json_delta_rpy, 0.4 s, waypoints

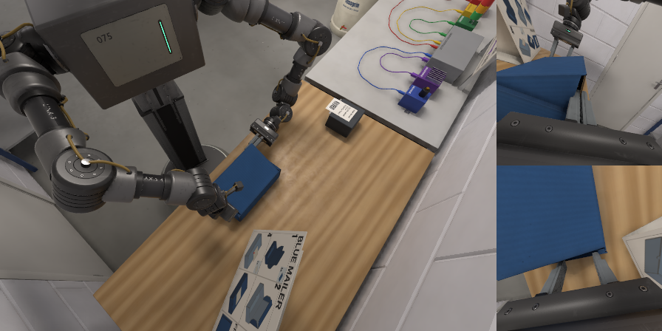R 521 7 82, -6 20 -98, 95 31 0, 50. L 361 196 91, 30 -95 -6, -93 -31 19, 2. Base. Camera 776 -47 927, -38 22 -90, 53 85 -2

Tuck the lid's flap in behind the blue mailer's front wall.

{"right": {"position": {"x": -0.1, "y": -0.3, "z": -5.0}, "rotation": {"roll": -0.1, "pitch": 0.1, "yaw": 0.3}}, "left": {"position": {"x": 2.6, "y": -0.2, "z": -9.8}, "rotation": {"roll": 1.6, "pitch": -4.0, "yaw": -0.1}, "grip": 0.00}, "base": {"forward": 0.1, "left": 0.0, "turn_left": 0.0}}
